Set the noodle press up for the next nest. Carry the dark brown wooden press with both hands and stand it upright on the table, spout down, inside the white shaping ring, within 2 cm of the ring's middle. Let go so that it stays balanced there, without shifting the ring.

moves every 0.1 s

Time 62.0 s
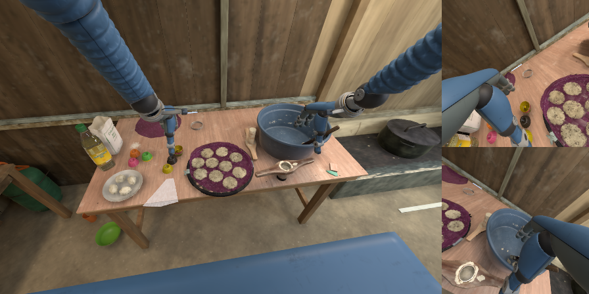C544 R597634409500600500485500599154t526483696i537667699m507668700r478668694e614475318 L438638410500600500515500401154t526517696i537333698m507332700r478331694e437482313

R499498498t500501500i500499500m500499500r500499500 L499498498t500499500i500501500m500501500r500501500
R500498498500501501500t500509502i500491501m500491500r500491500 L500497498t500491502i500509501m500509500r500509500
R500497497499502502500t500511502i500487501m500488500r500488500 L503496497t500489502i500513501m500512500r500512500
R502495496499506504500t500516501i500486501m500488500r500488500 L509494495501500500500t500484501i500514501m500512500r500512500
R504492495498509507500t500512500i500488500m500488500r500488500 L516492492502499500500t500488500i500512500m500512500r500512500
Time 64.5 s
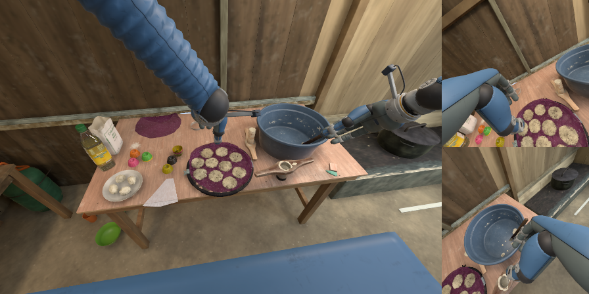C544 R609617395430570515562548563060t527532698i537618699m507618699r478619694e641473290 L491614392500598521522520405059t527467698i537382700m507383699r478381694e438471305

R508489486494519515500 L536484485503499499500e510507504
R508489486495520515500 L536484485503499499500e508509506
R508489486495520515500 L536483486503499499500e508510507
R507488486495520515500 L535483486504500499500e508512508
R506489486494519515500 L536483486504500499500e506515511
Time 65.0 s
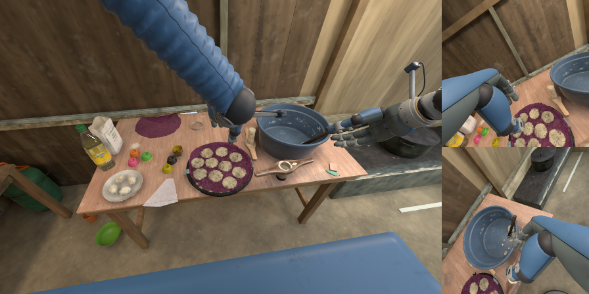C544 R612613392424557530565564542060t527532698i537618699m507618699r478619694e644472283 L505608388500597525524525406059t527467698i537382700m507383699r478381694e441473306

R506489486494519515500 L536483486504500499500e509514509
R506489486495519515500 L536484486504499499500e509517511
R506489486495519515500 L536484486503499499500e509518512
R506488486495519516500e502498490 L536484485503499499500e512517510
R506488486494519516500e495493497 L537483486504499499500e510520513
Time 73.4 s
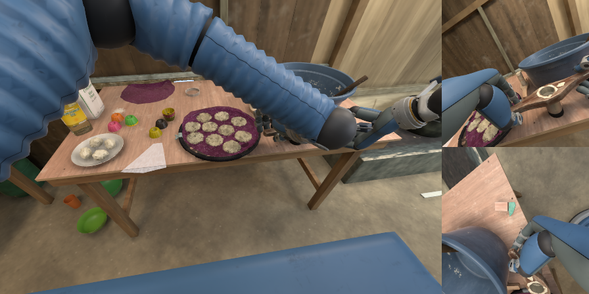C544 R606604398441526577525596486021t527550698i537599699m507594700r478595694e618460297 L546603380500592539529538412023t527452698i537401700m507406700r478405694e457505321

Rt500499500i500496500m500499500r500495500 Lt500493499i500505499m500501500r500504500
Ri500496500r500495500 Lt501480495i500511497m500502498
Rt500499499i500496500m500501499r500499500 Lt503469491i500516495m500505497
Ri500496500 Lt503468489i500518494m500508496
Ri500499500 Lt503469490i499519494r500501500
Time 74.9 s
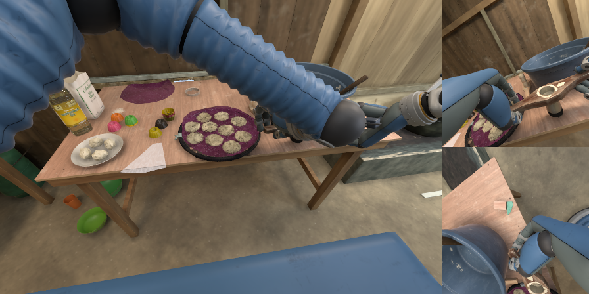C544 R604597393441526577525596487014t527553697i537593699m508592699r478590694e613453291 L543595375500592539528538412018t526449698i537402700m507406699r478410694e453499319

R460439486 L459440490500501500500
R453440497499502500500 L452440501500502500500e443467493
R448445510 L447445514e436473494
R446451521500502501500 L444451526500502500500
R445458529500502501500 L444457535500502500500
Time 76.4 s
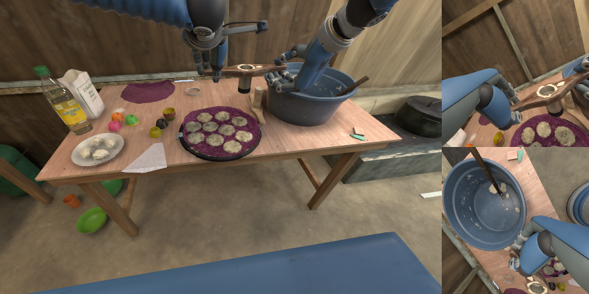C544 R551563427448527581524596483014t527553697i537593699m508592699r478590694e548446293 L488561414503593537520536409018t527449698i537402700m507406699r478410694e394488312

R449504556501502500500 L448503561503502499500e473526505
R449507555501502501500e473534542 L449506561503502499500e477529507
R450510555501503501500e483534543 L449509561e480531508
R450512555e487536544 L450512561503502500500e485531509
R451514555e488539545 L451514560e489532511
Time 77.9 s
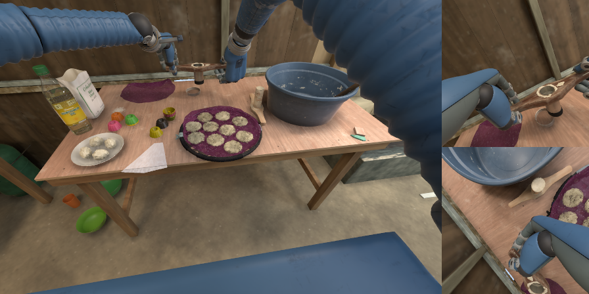C544 R498585488454528584523595481014t527553697i537593699m508592699r478590694e526495333 L435584479507593536514535407018t527449698i537402700m507407699r478410694e389520323

R467531532 L468529534
R474526524 L474525527
R481520516 L482519518
R488514509 L489513511
hold
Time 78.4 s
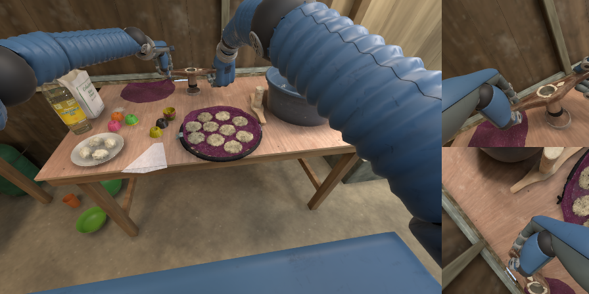C544 R488595498454527584523596482014t527553697i537593699m508592699r478590694e524516341 L425594489507593537514535408018t527449698i537402700m507407699r478410694e396532327

L499502501
R501500498
hold
L502498496501500500500
hold
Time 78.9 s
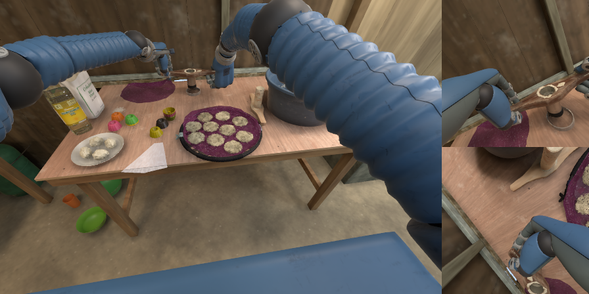C544 R487597499454526585523596483014t527553697i537593699m508592699r478590694e524519341 L424595491506592538514537408018t526449698i537402700m507406699r478410694e397533327

hold
R503500495 L504500495t504471490
R505503494 L505503494
R505510494t501529490m500490496 L506510494
R505515495 L505515494
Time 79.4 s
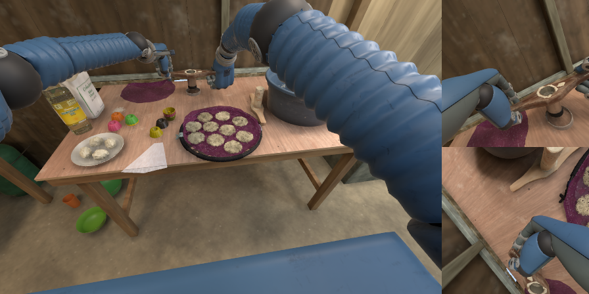C544 R488598499454526585523596483014t527553697i537593699m507592699r478590694e524518341 L425596490506592538515537408018t526449698i537402700m507406699r478410694e396533327

R503517496 L504517495
R502516496 L503515495
R502511497 L502511495
L502506495
R502502497
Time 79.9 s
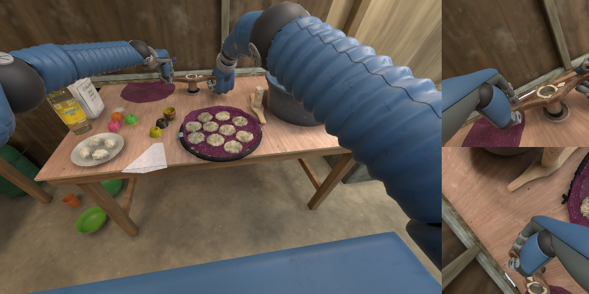C544 R488604499454526585523596483014t527553697i537593699m507592699r478590694e524520342 L425603490506592538514537408018t526449698i537402700m507406699r478410694e396536327

hold
hold
hold
R501499497 L502499496
L502500496
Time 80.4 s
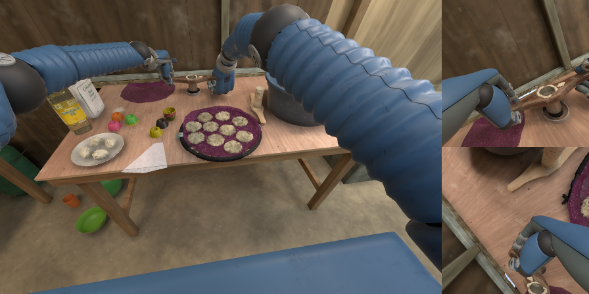C544 R488605499454526585523596483014t527553697i537593699m507592699r478590694e525521342 L425603490506592538514537408018t527448698i537402700m507406699r478410694e396536327

hold
hold
R502500496t500522493i500488496m501493497r500497499 Lt503478494i499516495m500507497
Rt500508498i500496499m500498499r500499500 L502499496t501493498i500505498m500502499
R502500495t500499500i500501500m500501500r500501500 L502498495t500501500i500499500m500499500r500499500
R502500495t500498500i500502500m500502500r500502500 Lt500502500i500498500m500498500r500497500
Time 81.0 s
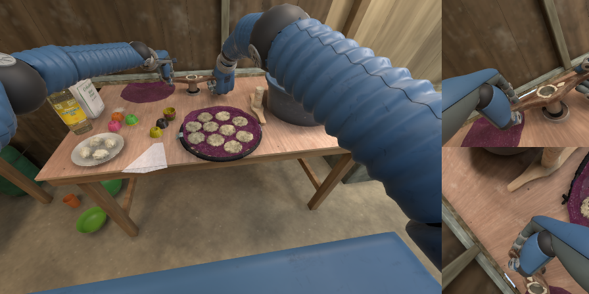C544 R488605499454526585523596483016t527551698i537594700m507593699r478590694e524521342 L425603490506592538515537408021t526449698i537401700m507405699r478410694e396536328

R502499495t500498500i500504500m500503500r500504500 L502497495t500503500i500497500m500497500r500496500
R503499495t499497500i500504500m500505500r500505500 L501496495t500504500i500496500m500496500r500495500
R505498494t499489500i500513500m500514500r500517500 L500494495t500511500i500489500m500486500r500483500
R506497491t499479499i500518500m500520500r501514499 L500491494t500514500i500486500m500483500r500486499
R509496485t499479499i500516500r500513500 L500487491m500485500r500487500
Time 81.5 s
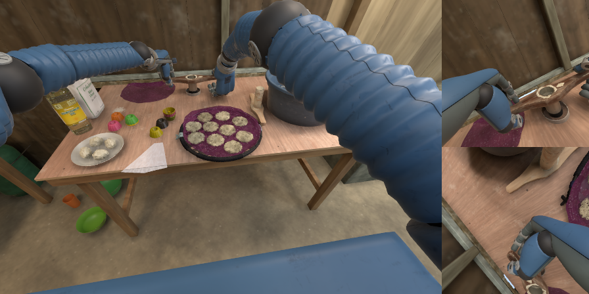C544 R489605497454527585523596482042t527539698i537607700m507607699r478605693e524519342 L426602489507592539515537408044t526460698i537389700m507392699r478394693e396535327

R512493480t500492500r500511500 L499481488r500489500
R515489475t500502500 L498472482
R516483472t500506501 L496464478
R515473474r500502500 L496461473
R512465478 L495461471
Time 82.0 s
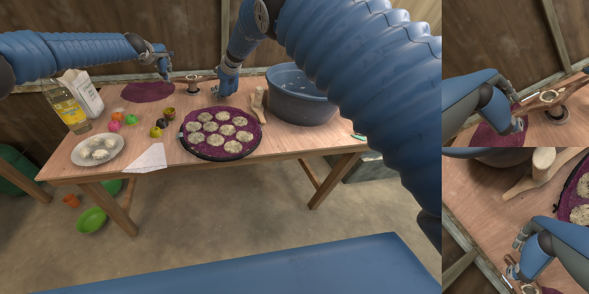C544 R493602489454525585522596484057t526533698i537616700m507616699r478616693e525504337 L424593485506592540515539409056t526466698i537384700m507384699r478383694e388527324

R509460485t500501500 L495467472
R506460490 L495474476
R504467495 L496482482
R503476497 L498488487
R502485498
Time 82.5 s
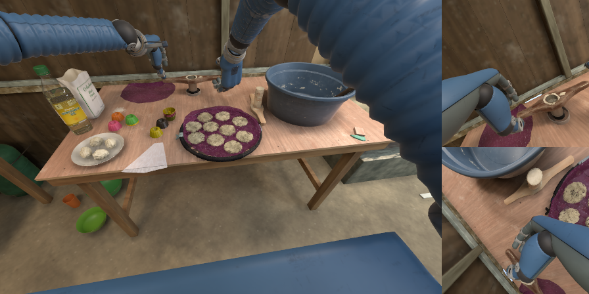C544 R496589486454527585522596482056t526534698i537616700m507616699r478617693e525495333 L422584477506592540515538409056t526466698i537384700m507384699r478383694e379519319

hold
hold
hold
hold
hold
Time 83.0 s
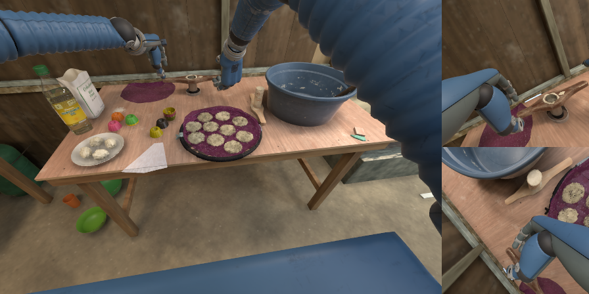C544 R496587485454527585523596482056t526534698i537616700m507616699r478617693e525494332 L423583476506592539515537408056t526466698i537384700m507384699r478383694e379518318

hold
hold
hold
hold
hold
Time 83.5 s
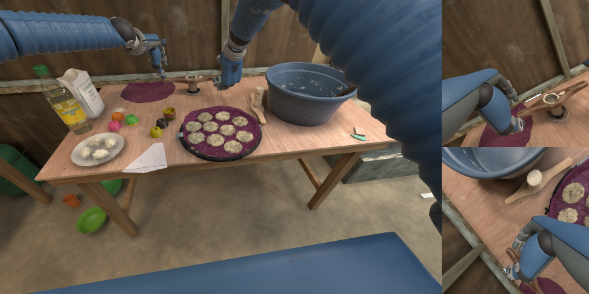C544 R496587485454526585523596482056t526534698i537616700m507616699r478617693e525494332 L422583476506592539515537408056t526466698i537384700m507384699r478383694e379518318

hold
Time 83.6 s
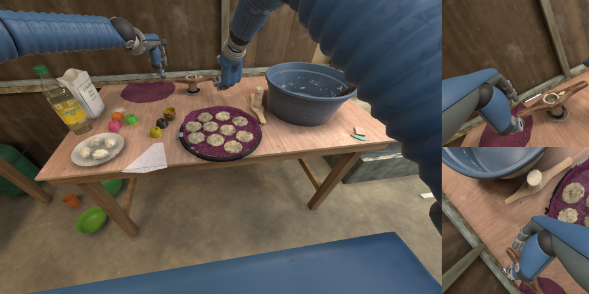C544 R496587485454526585523596482056t526534698i537616700m507616699r478617693e525494332 L422583476506592539515537408056t526466698i537384700m507384699r478383694e379518318

hold
hold
hold
hold
hold
hold
hold
hold
hold
hold
hold
hold
hold
hold
hold
hold
hold
hold
hold
hold
hold
hold
hold
hold
hold
hold
hold
hold
hold
hold
hold
hold
hold
hold
hold
hold
hold
hold
hold
hold
hold
hold
hold
hold
hold
hold
hold
hold
hold
hold
hold
hold
hold
hold
hold
hold
hold
hold
hold
hold
hold
hold
hold
hold
hold
Le506512505
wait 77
done
